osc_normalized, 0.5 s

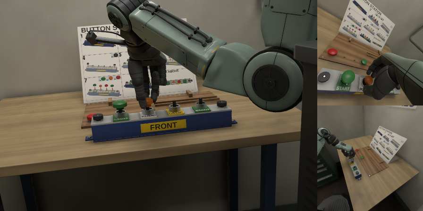R 488 207 88, 0 0 -100, 89 -46 0, 35, tips 19 29 148, 31 84 150, 8 84 149, -13 49 75. Base. Camera -371 326 331, 94 -16 -29, -19 -98 -7

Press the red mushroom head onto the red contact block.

[0.221, 0.249, 0.166, 0.000, 0.000, 0.000, 0.27, -0.001, -0.016, -0.001, -0.001, 0.014, 0.001, -0.001, 0.020, 0.000, 0.000, 0.001, 0.009, 0.000, 0.000, 0.000]
